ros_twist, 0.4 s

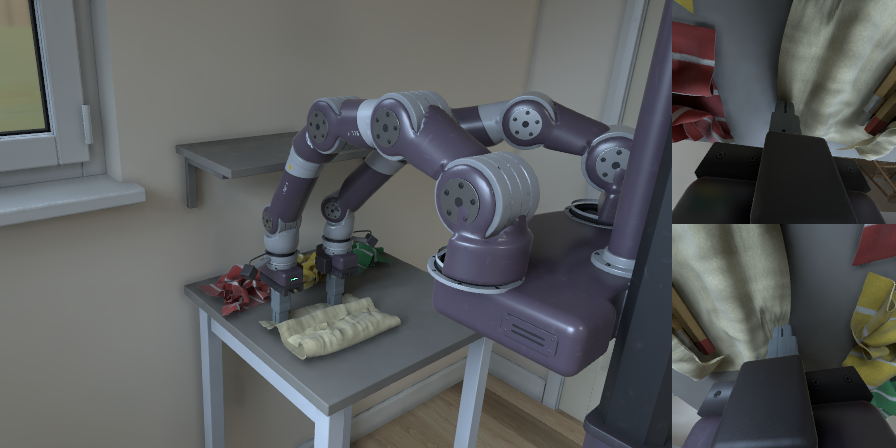R 522 27 793, 0 0 -100, 100 -4 0, 1. L 530 172 793, 0 0 -100, -100 5 0, 1. Base. Camera -332 803 1407, 70 -63 -35, -66 -75 5

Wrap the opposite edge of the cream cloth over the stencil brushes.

right_twist: {linear: {x: -0.003, y: 0.000, z: 0.008}, angular: {x: 0.00, y: 0.02, z: 0.01}}
right_gripper: {position: 0.006}
left_twist: {linear: {x: -0.004, y: 0.000, z: 0.013}, angular: {x: 0.01, y: 0.00, z: 0.00}}
left_gripper: {position: 0.005}
cmd_vel: {linear: {x: 0.000, y: 0.000}, angular: {z: 0.000}}
